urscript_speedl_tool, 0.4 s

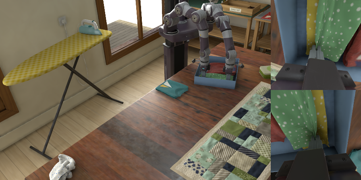R 452 1181 1849, 1 100 -1, -36 0 -93, 3. L 626 1182 1780, 0 100 -1, 37 1 93, 5. Base. Camera 1214, -5 56 83, 100 9 0

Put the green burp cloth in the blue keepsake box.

speedl(in_tool([0.000, 0.006, 0.014, 0.00, 0.00, 0.00]), a=5) # right
rq_move(255) # right
speedl(in_tool([0.000, -0.006, 0.014, 0.00, 0.00, 0.00]), a=5) # left
rq_move(239) # left
set_base([0.000, 0.000, 0.000])
